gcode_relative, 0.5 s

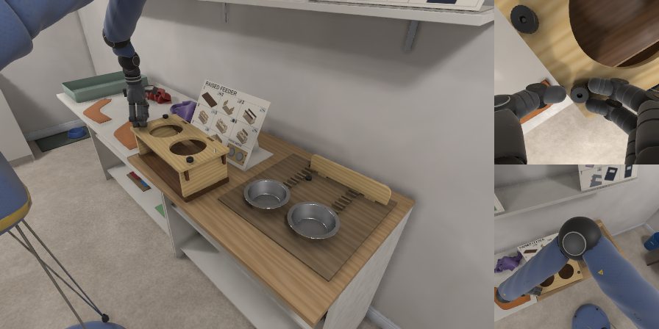R 703 203 156, 0 0 -100, -79 -62 0, 26, tips 0 -25 159, 15 24 160, -15 23 160. Base. Camera 55 -794 685, 68 48 -56, 57 -82 0

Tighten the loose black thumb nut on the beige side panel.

G91 G1 X-4.0 Y1.0 Z-0.4 A-0.3 B0.2 C58.3 S25.9
